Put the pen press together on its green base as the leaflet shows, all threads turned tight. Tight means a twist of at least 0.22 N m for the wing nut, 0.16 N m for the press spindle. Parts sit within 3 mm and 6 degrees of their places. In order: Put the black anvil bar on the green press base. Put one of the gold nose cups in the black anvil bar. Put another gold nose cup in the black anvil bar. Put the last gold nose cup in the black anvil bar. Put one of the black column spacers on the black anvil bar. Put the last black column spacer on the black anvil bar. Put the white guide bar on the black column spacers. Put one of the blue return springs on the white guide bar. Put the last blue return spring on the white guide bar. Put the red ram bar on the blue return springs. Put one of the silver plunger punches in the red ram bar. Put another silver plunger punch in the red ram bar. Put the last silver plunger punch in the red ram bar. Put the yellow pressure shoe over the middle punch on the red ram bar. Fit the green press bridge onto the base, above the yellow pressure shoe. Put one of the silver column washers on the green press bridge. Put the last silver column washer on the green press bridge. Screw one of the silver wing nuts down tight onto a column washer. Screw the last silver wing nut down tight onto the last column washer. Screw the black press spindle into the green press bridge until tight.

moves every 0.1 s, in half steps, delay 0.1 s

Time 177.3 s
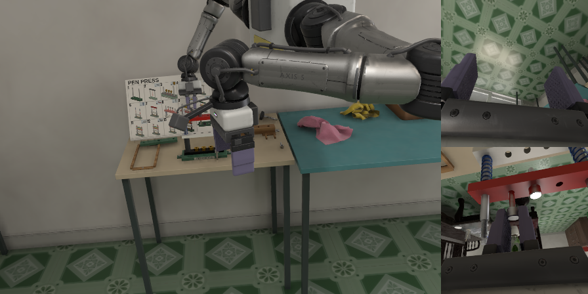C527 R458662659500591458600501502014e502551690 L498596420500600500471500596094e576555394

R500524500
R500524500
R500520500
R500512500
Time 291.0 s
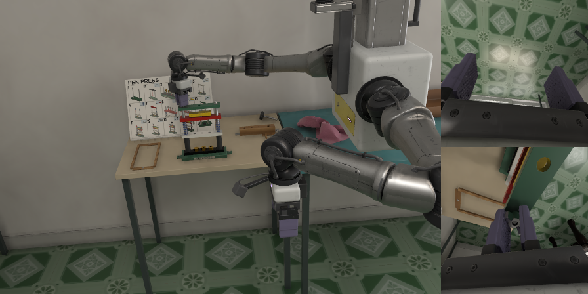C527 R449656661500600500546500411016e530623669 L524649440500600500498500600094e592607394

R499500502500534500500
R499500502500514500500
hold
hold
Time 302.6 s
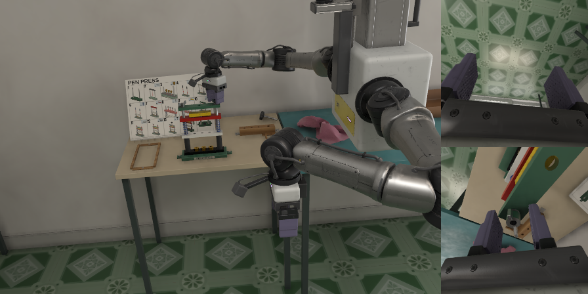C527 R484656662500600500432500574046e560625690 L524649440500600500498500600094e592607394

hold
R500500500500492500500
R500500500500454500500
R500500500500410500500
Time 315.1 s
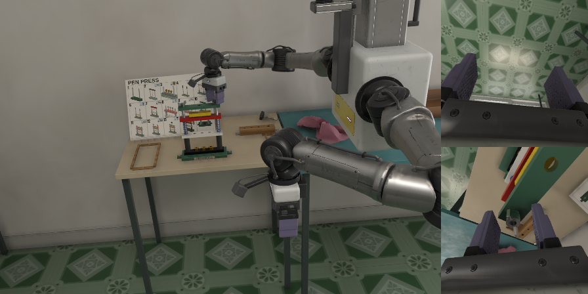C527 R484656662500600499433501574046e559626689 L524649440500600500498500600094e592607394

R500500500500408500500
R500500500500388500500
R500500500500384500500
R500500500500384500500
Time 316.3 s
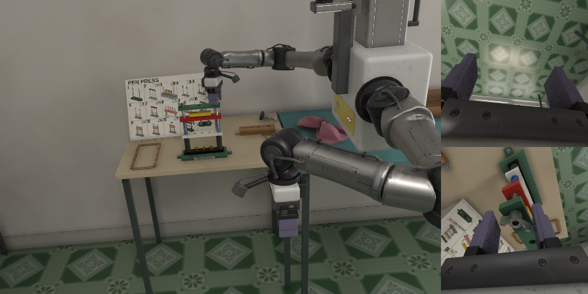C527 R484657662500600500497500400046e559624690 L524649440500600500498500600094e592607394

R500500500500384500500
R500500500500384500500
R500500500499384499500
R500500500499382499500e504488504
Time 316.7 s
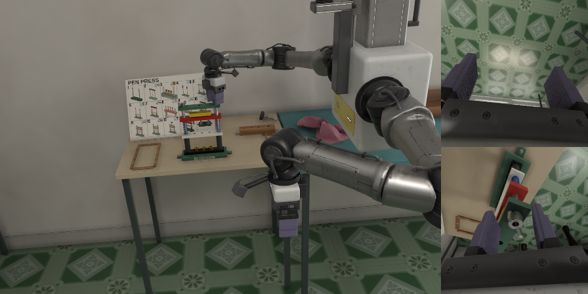C527 R484657662500600500566500425046e559623690 L524649440500600500498500600094e592607394

R500500500499384501500
R500498500499384501500
R500500500500382500500
R500500500500382500500
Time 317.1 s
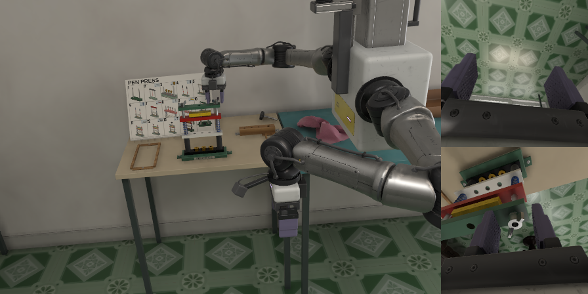C527 R484656662500600500600500500046e560622690 L524649440500600500498500600094e592607394

R500500500500392500460
R500500500500432500460
R500500500500474500460
hold
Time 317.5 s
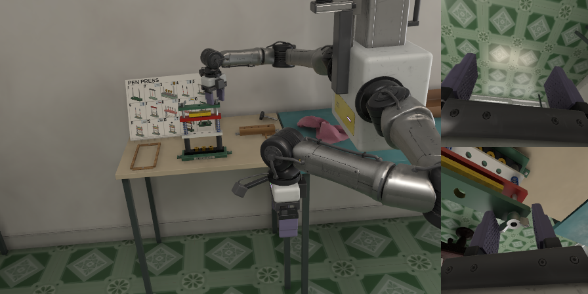C527 R484656662500600500574500567046e560621690 L524649440500600500498500600094e592607394

hold
R501500501501500499461
hold
hold
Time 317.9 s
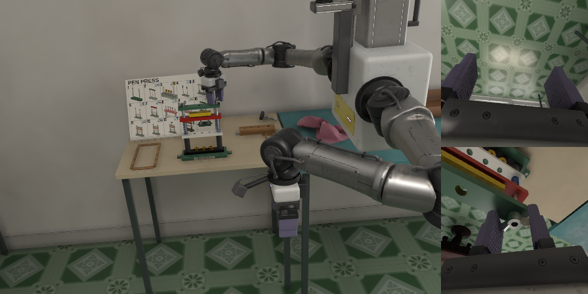C527 R484656662500600500573500568037e560621690 L524649440500600500498500600094e592607394

R501500501500548500500
R501500501500596500500
R501500501500616500500
R501500501500618500500
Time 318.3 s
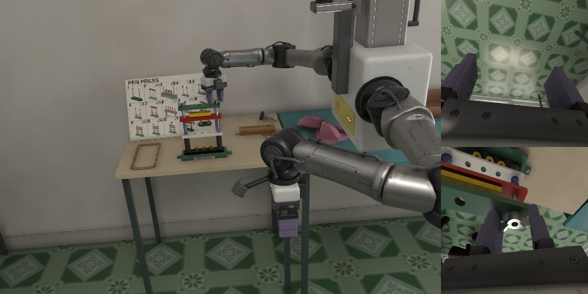C527 R484656662500600500595500530037e560622690 L524649440500600500498500600094e592607394

R502500501500618500500
R500500500500616500500
R499500501500616500500
R499500502500616500500
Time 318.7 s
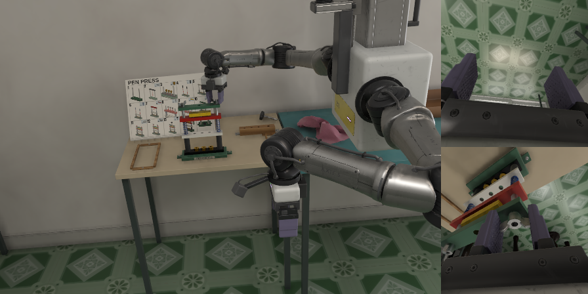C527 R484657662500600500590500457037e560623690 L524649440500600500498500600094e592607394

R499500502500618500500
R499500502500618500500
R499500502501618498500
R497500503501618498500e500500500
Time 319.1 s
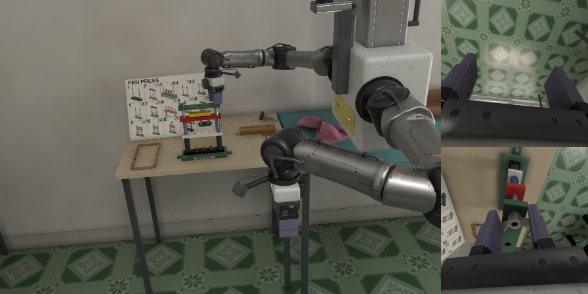C527 R484657662500600500516500401037e560624690 L524649440500600500498500600094e592607394

R497500503500618500500
R497500503500618500500
R499500504500616500500
R499500504500616500500
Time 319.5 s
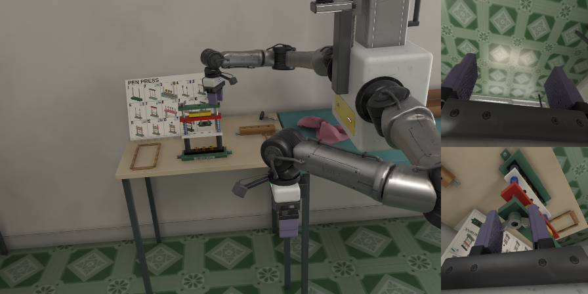C527 R484657661500600500436500423037e559624690 L524649440500600500498500600094e592607394

R499500504501618499500
R499500504501618499500
R499500504501618499500
R500500506501616499500
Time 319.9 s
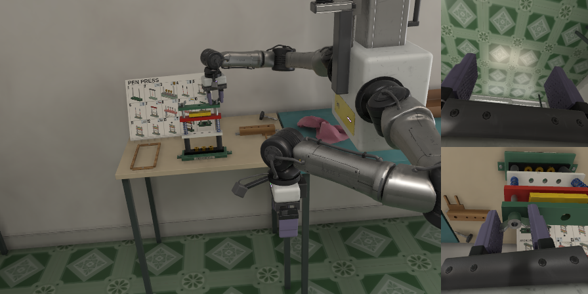C527 R484657661500600499400500498037e559625689 L524649440500600500498500600094e592607394

R500500506501616499500
R500500506501610499510
R500500506501572499509
hold
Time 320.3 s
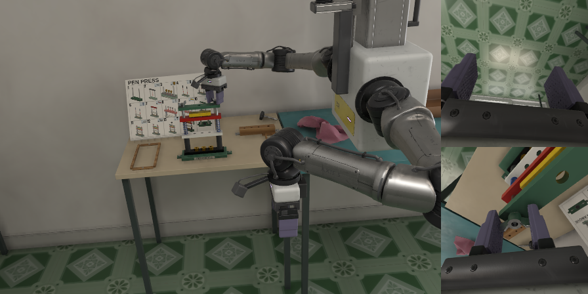C527 R484657661500600499424500565037e559626689 L524649440500600500498500600094e592607394

hold
hold
hold
R500500497500492500500
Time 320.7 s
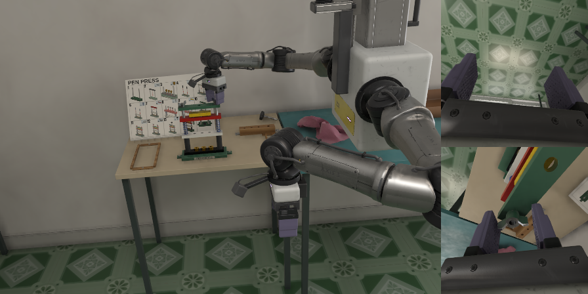C527 R484657662500600500432500574046e559626689 L524649441500600500498500600094e591607394

R501500498500452500500
R500500500500410500500e500488503
R500500500500388500500
R500500500500384500500
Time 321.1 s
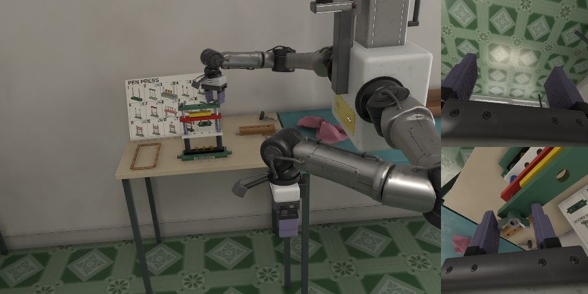C527 R484657662500600500408500538046e559625690 L524649440500600500498500600094e592607394

R500500500500382500500
R500500500500382500500
R500500500498384499500
R500500500499384499500
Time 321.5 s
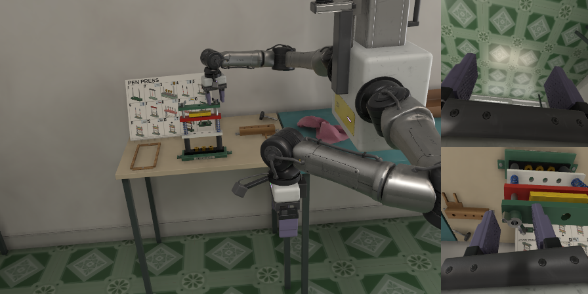C527 R484657662500600500411500455046e559624690 L524649440500600500498500600094e592607394

R500500500499382501500
R500500500499382502500
R501500501500384500500
R500500500500384500500
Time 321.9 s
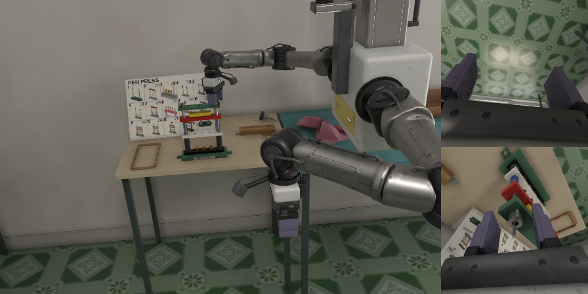C527 R484657662500600500476500403046e560624690 L524649440500600500498500600094e592607394

R500500500500384500500
R500500500500382500500
R500500500500382500500
R500500500500384500500
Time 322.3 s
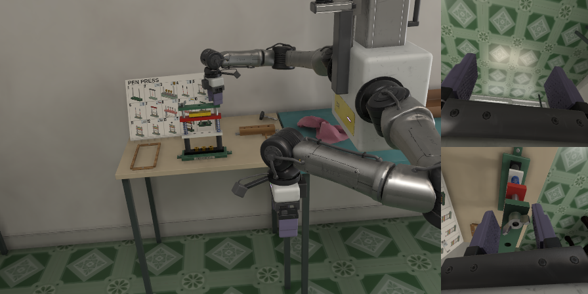C527 R484657662500600500548500412046e560623690 L524649440500600500498500600094e592607394

R500500500499384499500
R500500500499382499500
R500500500499384501500
R500500500499384501500
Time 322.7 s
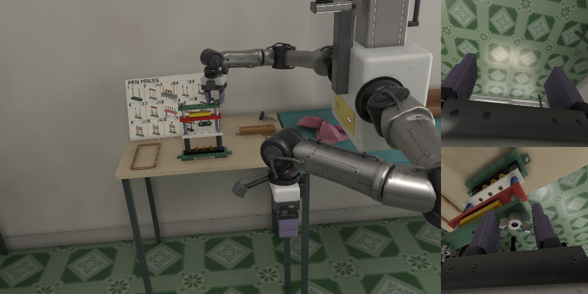C527 R484657662500600500600500490046e560623690 L524649440500600500498500600094e592607394

R500500500500384500500
R500500500500390500460
R500500500500430500460
R500500500500474500460
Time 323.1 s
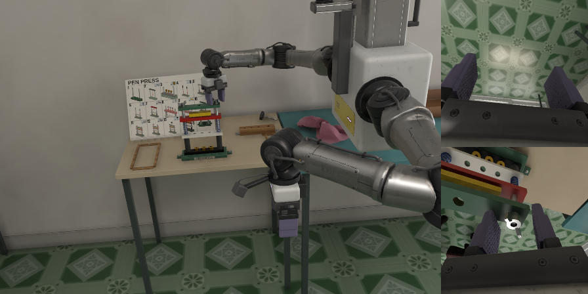C527 R484657662500600500577500564046e560622690 L524649440500600500498500600094e592607394

R500500500500496500460
R500500500500500500467
hold
hold
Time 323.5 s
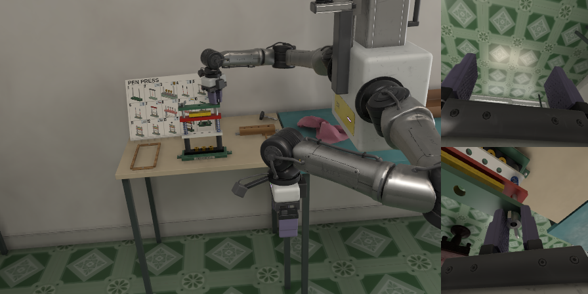C527 R484657662500600500573500568017e560622690 L524649440500600500498500600094e592607394

hold
hold
hold
R501500501501548499500e501494501
R501500501501596499500
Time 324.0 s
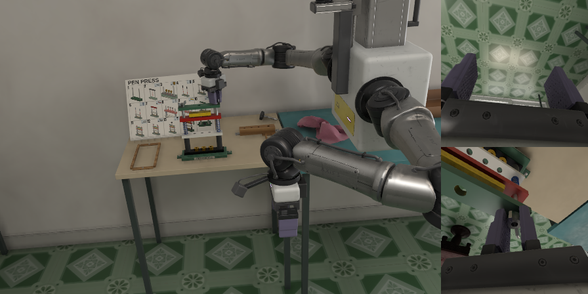C527 R484657662500600500581500558017e560622690 L524649440500600500498500600094e592607394

R502500501500616500500
R502500501500618500500
R500500503500618500500
R500500503501618498500
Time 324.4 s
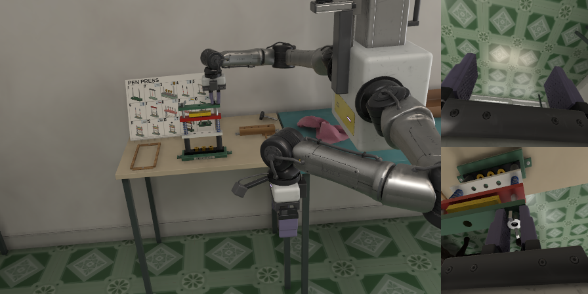C527 R484657662500600500597500477017e560622690 L524649440500600500498500600094e592607394

R500500503501618498500
R499500501500616500500
R499500502500616500500
R499500502500618500500
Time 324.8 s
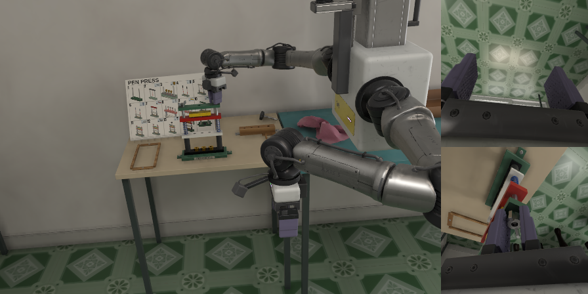C527 R484657662500600500547500412017e560623690 L524649440500600500498500600094e592607394

R499500502500618500500
R499500504500618500500
R499500504501618498500
R499500504501618499500
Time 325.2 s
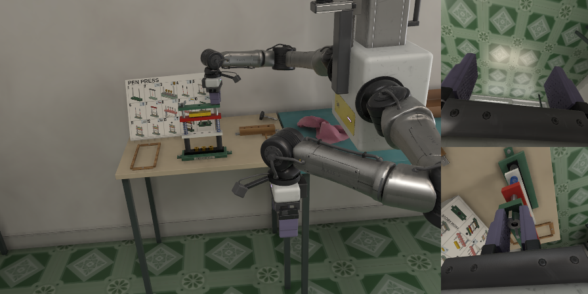C527 R484657661500600499463500407017e560624690 L524649440500600500498500600094e592607394

R499500504503616500500e501498501
R499500504503618500500
R499500504503618500500
R499500504501618499500
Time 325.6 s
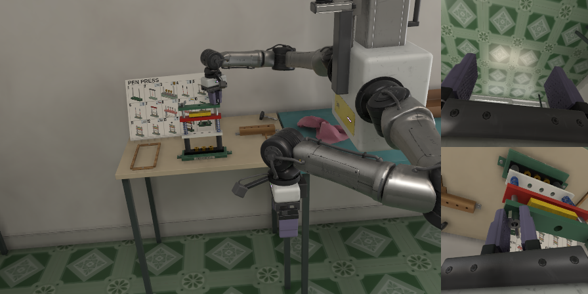C527 R484657661500600500406500467017e559625690 L524649440500600500498500600094e592607394

R499500504500618500500
R500500506503616500500
R500500506503616500500
R500500506501610499529
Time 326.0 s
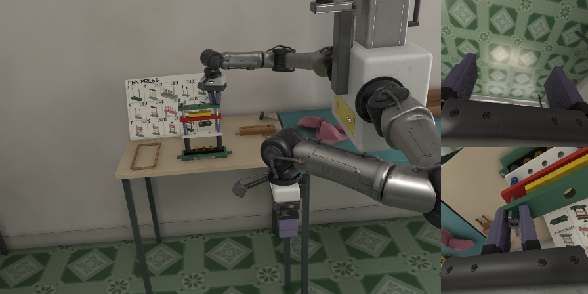C527 R484657661500600500413500549017e559626689 L524649440500600500498500600094e592607394

R502500504500570500500
R502500504500528500500
hold
R500498503
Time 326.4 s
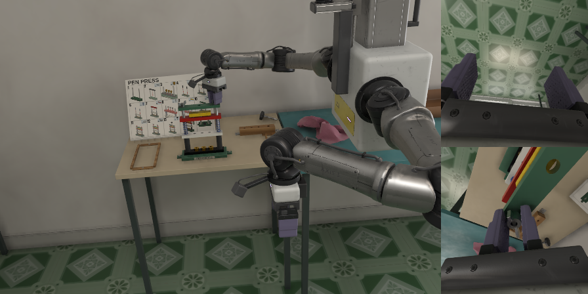C527 R484657662500600500433500574029e560626689 L524649440500600500498500600094e591607394

hold
hold
hold
R500500500500490500500
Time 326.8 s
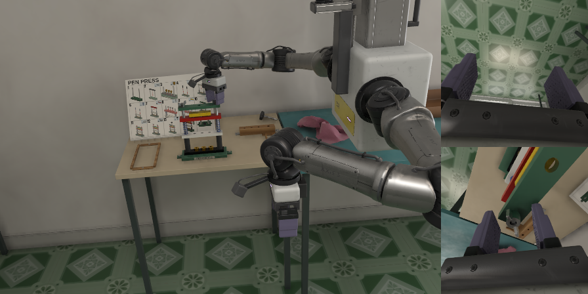C527 R484657662500600500433500574046e559626689 L524649440500600500498500600094e592607394

R500500500500450500500
R500500500500406500500
R500500500500382500500
R500502500500378500500
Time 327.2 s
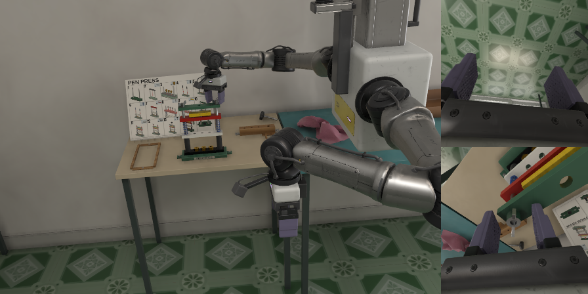C527 R484657662500600500407500536046e559626689 L524649440500600500498500600094e592607394

R500500500500378500500
R500500500500378500500
R500500500499378502500
R500500500499378501500
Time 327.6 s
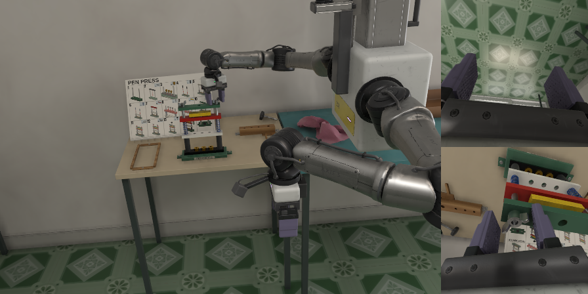C527 R484657662500600500420500440046e559625690 L524649440500600500498500600094e592607394

R500500500500376500500
R500500500500378500500e499488502
R500500500500378500500
R501500501500378500500
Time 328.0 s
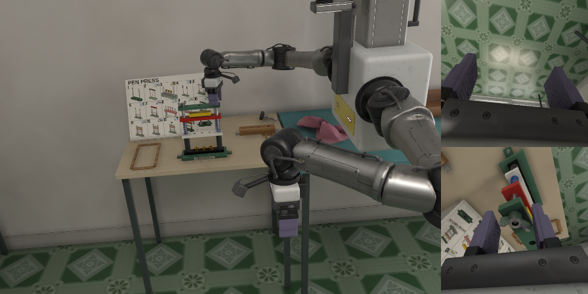C527 R484657662500600500497500400046e560623690 L524649440500600500498500600094e592607394

R500500500500378500500
R500500500500386500460
R500500500500426500460
R500500500499472499460
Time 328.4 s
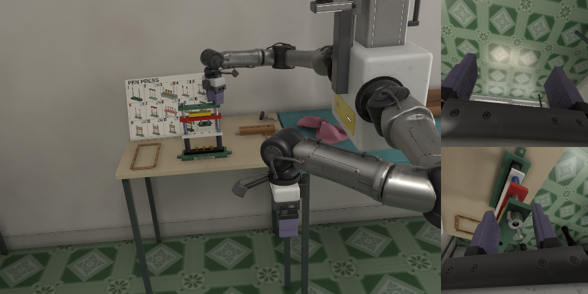C527 R484657662500600500566500425046e560623690 L524649440500600500498500600094e592607394

hold
hold
R500500500500500500462
hold
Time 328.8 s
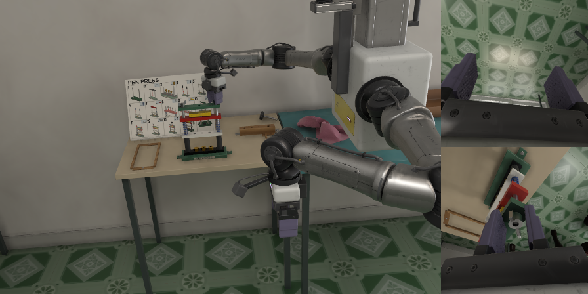C527 R484657662501600500568499426025e559623690 L524649440500600500498500600094e592607394

hold
hold
hold
R499500501501510501500
R499500501501548501500
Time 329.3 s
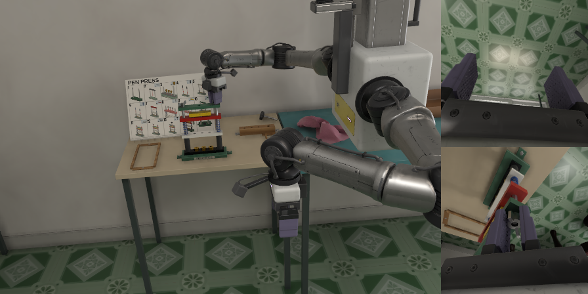C527 R484657662501600500568499426017e560623690 L524649440500600500498500600094e592607394

R499500502502592501500
R499500501500614500500
R497500503500618500500
R497500503501620501500
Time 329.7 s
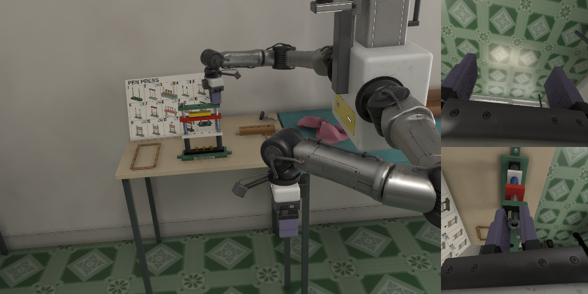C527 R484657662500600499509499400017e560624690 L524649440500600500498500600094e592607394

R497500503501620501500
R499500504501620499500
R499500504501620499500
R499500504503618500500
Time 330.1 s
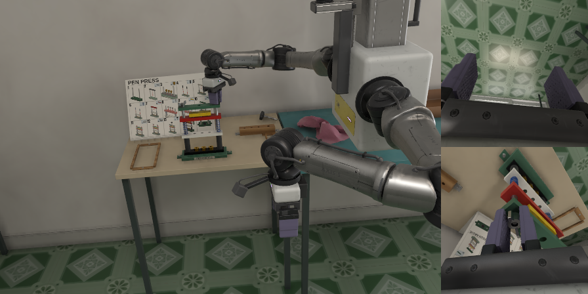C527 R484657661501600499430500429017e559625690 L524649440500600500498500600094e592607394

R499500504503610500529
R499500504503572500500
R499500504500528500500
R500500503500506500500
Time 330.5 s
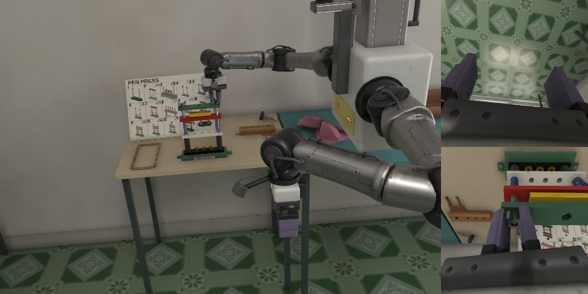C527 R484657661500600500402500482017e559625689 L524649440500600500498500600094e592607394

hold
hold
R500500500
hold
